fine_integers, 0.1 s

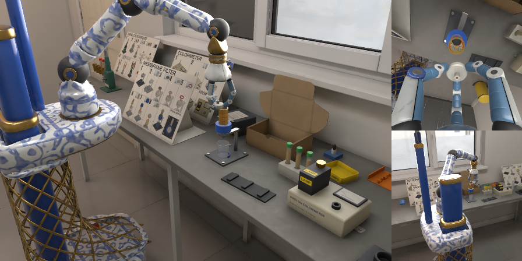R 403 -423 238, 0 0 -100, -17 -99 0, 35, tips 0 -25 146, 23 13 146, -21 12 146. Base. Camera -352 -1303 689, 54 72 -43, 79 -61 -3
40290,-42250,23837,31291,-2641,-41,3514,0,-2549,14551,2285,1333,14584,-2144,1239,14578,0,0,0

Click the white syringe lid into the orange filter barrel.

41185,-41928,23713,31285,-2612,-22,2072,0,-617,13632,-224,-232,13182,260,-224,13270,7,16,0
